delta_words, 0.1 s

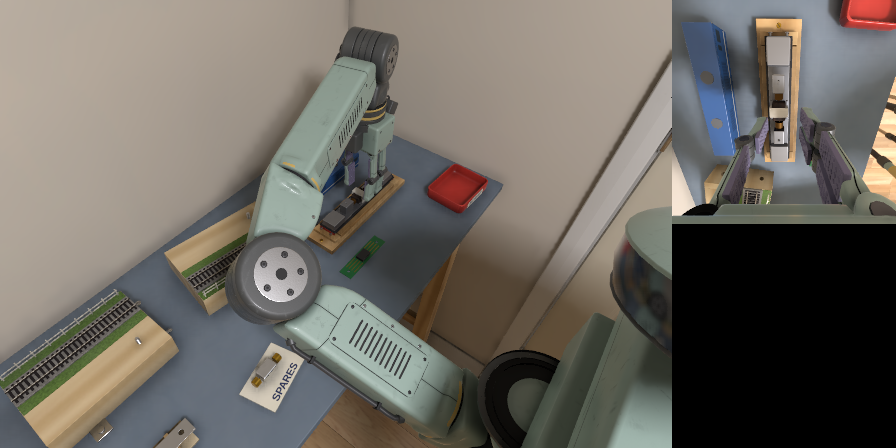R 53 550 611, 0 100 0, 79 -1 -62, 40. Base. Camera 636, 1 74 67, 100 -1 0

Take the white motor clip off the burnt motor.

R down 3 away 9 tipaway 0 B500500500
